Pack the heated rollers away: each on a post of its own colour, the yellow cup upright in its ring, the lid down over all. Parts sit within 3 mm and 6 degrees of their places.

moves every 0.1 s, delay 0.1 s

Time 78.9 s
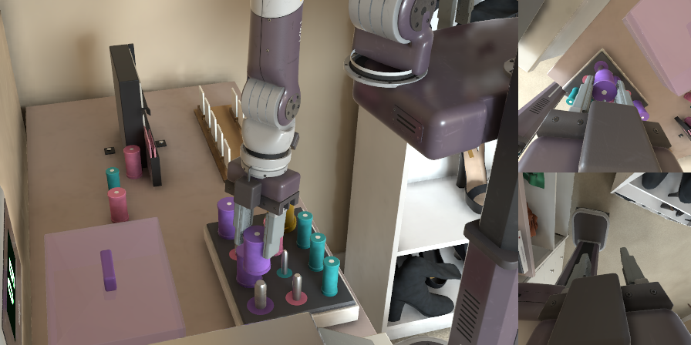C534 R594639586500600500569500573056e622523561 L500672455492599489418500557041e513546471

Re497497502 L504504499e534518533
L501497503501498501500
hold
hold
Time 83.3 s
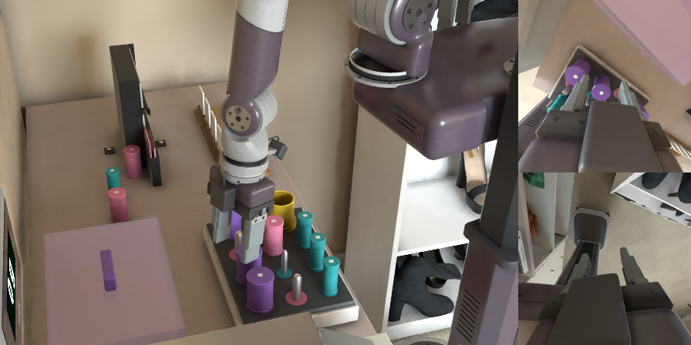C534 R594639586500600500569500573056e621522561 L491680464490599491431500572056e512556481

Le493498495
Le491497494
Le489497493
L498499504500502500494e497500502
Re499500501 L490499515500509500500e480496501
L482499524500515500500e483499512
L475501532500520500500e481501518
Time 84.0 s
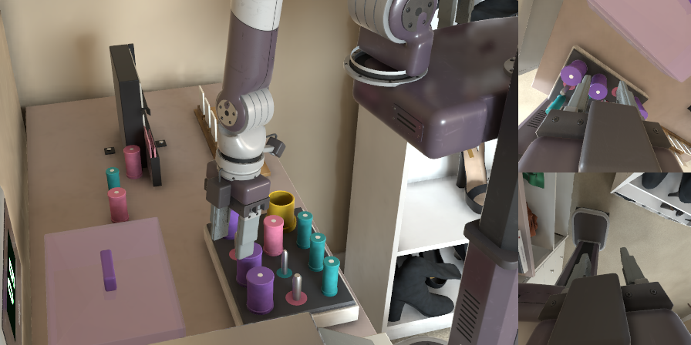C534 R594639586500600500569500573056e621522562 L488680467490599491436500577050e510555481

Re500501500 L474501533500520500500e477500517
L476500530501519501500e483502517
Re501502499 L477500529501518501500e484502517
L476500530500518501500
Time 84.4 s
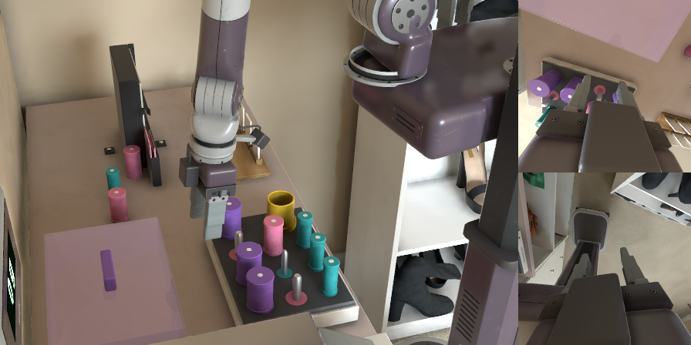C534 R594639586500600500569500573056e621522561 L477681481488599495461500592050e501556489

L475501532501518500500
L472501534501517499500
L470501537501516498500
Re500501500 L468502539501515497500e471504526
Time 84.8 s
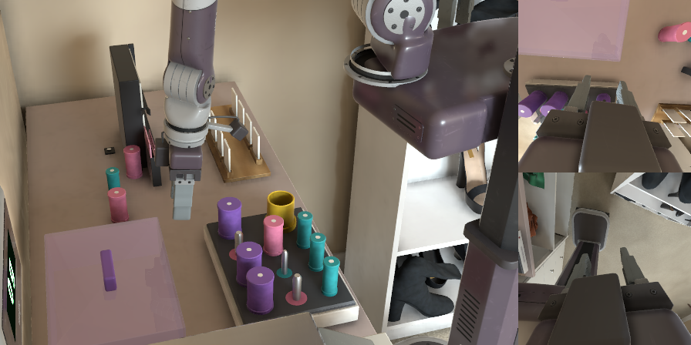C534 R594639586500600500569500573056e621522561 L465682495489599498486501599050e490557498

L468503540501514497500
L463502543500514497500
L461502544498514497500
L465502542499511497500
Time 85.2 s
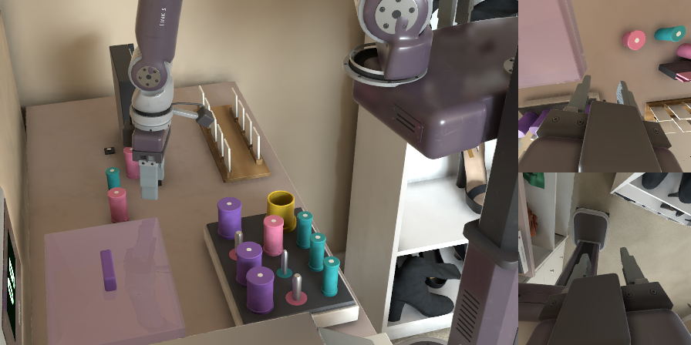C534 R594639586500600500569500573056e621523561 L450683512493600501507500600050e480560509

L468503540500509497500
L469503538500509498500
L471503536501508498500
L474503532501506498500
